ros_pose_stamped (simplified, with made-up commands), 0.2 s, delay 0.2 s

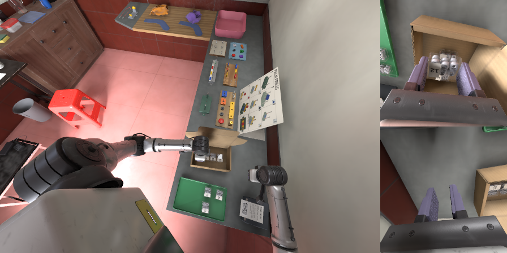R 471 -148 917, 0 0 -100, -63 78 -1, 24. L 359 126 893, 4 -6 -100, 77 64 -1, 53. Base. Camera 201 45 1630, 29 31 -90, 74 -67 0
right_pose: {position: {x: 0.4714, y: -0.1477, z: 0.9171}, orientation: {x: -0.335, y: 0.942, z: -0.003, w: 0.002}}
right_gripper: {position: 0.0243}
left_pose: {position: {x: 0.3588, y: 0.1262, z: 0.8928}, orientation: {x: 0.427, y: 0.904, z: -0.018, w: 0.030}}
left_gripper: {position: 0.0533}
base: {forward: 0.0000, left: 0.0000, turn_left: 0.000}

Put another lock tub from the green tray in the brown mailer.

right_pose: {position: {x: 0.4713, y: -0.1479, z: 0.9171}, orientation: {x: -0.335, y: 0.942, z: -0.003, w: 0.001}}
left_pose: {position: {x: 0.3741, y: 0.1389, z: 0.8926}, orientation: {x: 0.427, y: 0.904, z: -0.017, w: 0.031}}
left_gripper: {position: 0.0497}
base: {forward: 0.0001, left: 0.0000, turn_left: 0.000}
